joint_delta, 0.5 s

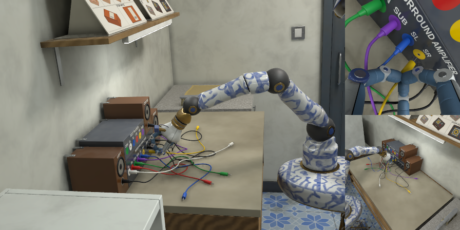R joints -52 39 -34 76 12 32 85, 681 300 59, 64 10 -76, 40 -89 22, 1, tips 0 -9 133, 5 3 130, -7 6 133. Torso joints 380. Base. Camera 51 1666 687, 35 -89 -30, -93 -34 -8

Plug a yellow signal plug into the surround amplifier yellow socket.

R531533511428512570502499t500509493i492496494m512491489 B500500500
